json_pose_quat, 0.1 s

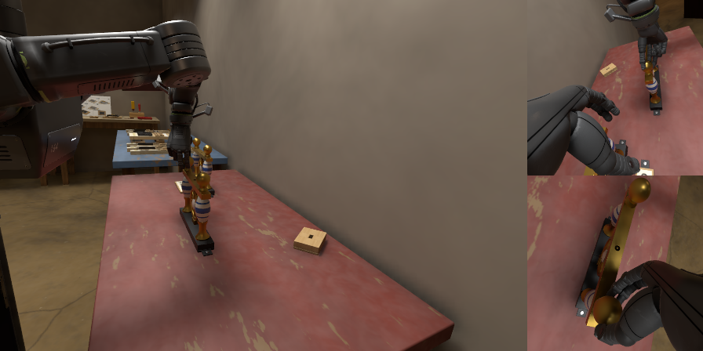R 386 172 192, 14 51 -85, -23 -82 -53, 32, tips 13 14 104, 20 59 106, 5 58 106, -8 33 56, -18 33 50. L 370 424 277, -22 -19 -96, -64 77 0, 58, tips 12 -4 104, 20 -74 105, 5 -74 105, -8 -34 56, -18 -33 50. Camera 336 -674 386, 33 91 -27, 94 -32 7
{"right": {"position": [0.386, 0.172, 0.192], "rotation": [0.271, -0.953, 0.129, -0.035], "gripper": 0.032, "thumb": [0.013, 0.014, 0.104], "index": [0.020, 0.059, 0.106], "middle": [0.005, 0.058, 0.106], "ring": [-0.008, 0.033, 0.056], "little": [-0.018, 0.033, 0.050]}, "left": {"position": [0.370, 0.424, 0.277], "rotation": [0.137, 0.336, -0.931, 0.051], "gripper": 0.058, "thumb": [0.012, -0.004, 0.104], "index": [0.020, -0.074, 0.105], "middle": [0.005, -0.074, 0.105], "ring": [-0.008, -0.034, 0.056], "little": [-0.018, -0.033, 0.050]}}

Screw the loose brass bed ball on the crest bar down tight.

{"right": {"gripper": 0.029, "index": [0.020, 0.058, 0.105], "middle": [0.005, 0.052, 0.105]}, "left": {"thumb": [0.013, -0.004, 0.104], "middle": [0.004, -0.074, 0.105], "ring": [-0.008, -0.034, 0.055], "little": [-0.018, -0.032, 0.050]}}
